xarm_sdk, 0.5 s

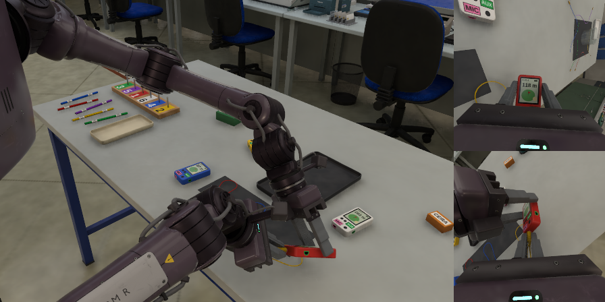R 561 94 79, 54 41 -73, 22 -91 -35, 8. L 638 119 71, 47 -41 -78, 42 -68 61, 49. Camera 530 -456 636, -10 84 -53, 99 12 0
right.set_servo_cartesian([561.3, 94.2, 79.0, -154.3, -35.7, -2.3])
right.set_gripper_position(59)
left.set_servo_cartesian([638.3, 118.7, 70.8, 142.2, -8.5, 38.1])
left.set_gripper_position(381)

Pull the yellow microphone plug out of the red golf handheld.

right.set_servo_cartesian([561.1, 93.9, 79.1, -154.4, -35.7, -2.3])
right.set_gripper_position(2)
left.set_servo_cartesian([638.1, 118.8, 71.1, 142.2, -8.5, 38.0])
left.set_gripper_position(304)
